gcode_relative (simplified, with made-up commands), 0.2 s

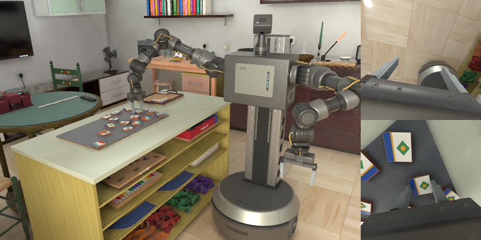R 301 -694 767, 0 0 -100, -95 30 0, 49. L 480 344 686, 0 0 -100, 0 -100 0, 110. Base. Camera 1676 592 1375, -77 -54 -34, -56 83 -3

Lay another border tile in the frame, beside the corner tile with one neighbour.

T1 G91 G1 X-4.7 Y-2.0 Z12.5 A0.0 B0.0 C0.0 S39.5
